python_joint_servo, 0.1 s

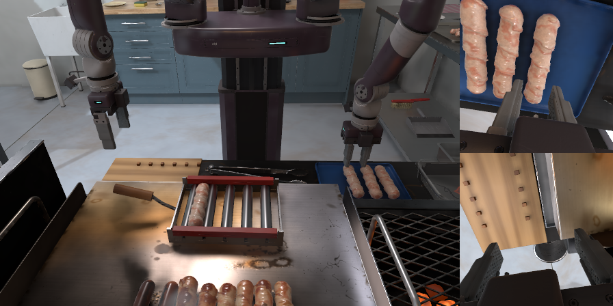R joints 28 45 8 124 -1 3 -117, 335 -333 223, 0 0 -100, 100 0 0, 94. L joints 33 57 43 103 0 -23 -32, 234 303 73, 0 0 -100, 1 -100 0, 35. Torso joints 856. Base. Camera 1025 13 625, -83 -8 -55, -7 100 -3
right.servo_j([0.486, 0.788, 0.135, 2.162, -0.019, 0.058, -2.035])
right.gripper.move(0.094)
left.servo_j([0.582, 0.995, 0.751, 1.803, -0.004, -0.404, -0.564])
left.gripper.move(0.035)
torso.move(0.856)
base.move(0.000, 0.000, 0.000)

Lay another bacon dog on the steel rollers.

right.servo_j([0.485, 0.788, 0.135, 2.162, -0.022, 0.058, -2.032])
left.servo_j([0.587, 1.005, 0.752, 1.795, -0.007, -0.405, -0.565])
